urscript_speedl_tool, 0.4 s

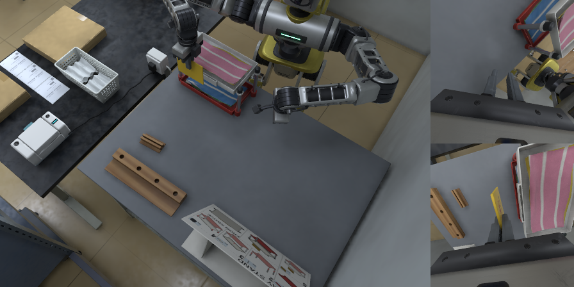R -99 951 802, -1 100 -1, 59 2 81, 3. L 210 1002 633, 1 93 38, 3 -38 93, 21. Base. Camera 1236, -1 89 45, 100 1 0

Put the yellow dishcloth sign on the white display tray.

speedl(in_tool([-0.022, 0.129, 0.008, -0.01, 0.00, 0.07]), a=5) # right
rq_move(254) # right
speedl(in_tool([0.000, 0.000, 0.000, 0.00, 0.00, 0.00]), a=5) # left
rq_move(207) # left
set_base([0.000, 0.000, 0.000])
